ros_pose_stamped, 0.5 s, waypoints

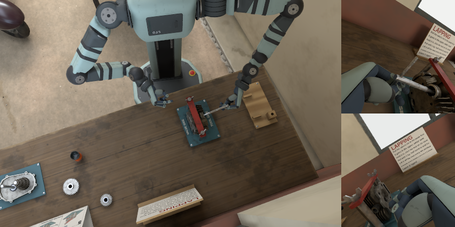R 377 -14 101, 28 94 -17, 96 -29 -1, 0, tips 17 37 67, 15 40 104, 5 37 62, -8 34 55. L 439 206 107, 18 -94 -30, -92 -27 30, 0, tips 13 -52 97, 19 -36 103, 4 -25 95, -9 -37 46. Base. Camera 834 -45 1335, -31 2 -95, 13 99 -2
right_pose: {position: {x: 0.3775, y: -0.0144, z: 0.1008}, orientation: {x: -0.616, y: -0.453, z: -0.514, w: 0.389}}
right_gripper: {position: 0.0000}
right_thumb: {thumb_x: 0.0174, thumb_y: 0.0372, thumb_z: 0.0673}
right_index: {index_x: 0.0147, index_y: 0.0401, index_z: 0.1042}
right_middle: {middle_x: 0.0051, middle_y: 0.0368, middle_z: 0.0621}
right_ring: {ring_x: -0.0081, ring_y: 0.0341, ring_z: 0.0553}
left_pose: {position: {x: 0.4387, y: 0.2060, z: 0.1073}, orientation: {x: 0.694, y: -0.408, z: 0.392, w: 0.445}}
left_gripper: {position: 0.0000}
left_thumb: {thumb_x: 0.0126, thumb_y: -0.0518, thumb_z: 0.0970}
left_index: {index_x: 0.0186, index_y: -0.0362, index_z: 0.1030}
left_middle: {middle_x: 0.0036, middle_y: -0.0250, middle_z: 0.0951}
left_ring: {ring_x: -0.0086, ring_y: -0.0367, ring_z: 0.0463}
base: {forward: 0.0000, left: 0.0000, turn_left: 0.000}

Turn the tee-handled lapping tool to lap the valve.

right_pose: {position: {x: 0.3783, y: -0.0140, z: 0.1005}, orientation: {x: -0.616, y: -0.453, z: -0.514, w: 0.389}}
right_thumb: {thumb_x: 0.0178, thumb_y: 0.0370, thumb_z: 0.0675}
right_index: {index_x: 0.0149, index_y: 0.0395, index_z: 0.1040}
right_middle: {middle_x: 0.0052, middle_y: 0.0368, middle_z: 0.0620}
right_ring: {ring_x: -0.0081, ring_y: 0.0341, ring_z: 0.0552}
left_pose: {position: {x: 0.4522, y: 0.2147, z: 0.1104}, orientation: {x: 0.502, y: -0.630, z: 0.531, w: 0.263}}
left_thumb: {thumb_x: 0.0195, thumb_y: -0.0720, thumb_z: 0.0817}
left_index: {index_x: 0.0141, index_y: -0.0212, index_z: 0.0940}
left_middle: {middle_x: 0.0033, middle_y: -0.0234, middle_z: 0.0938}
left_ring: {ring_x: -0.0085, ring_y: -0.0363, ring_z: 0.0467}
base: {forward: 0.0001, left: 0.0000, turn_left: 0.001}
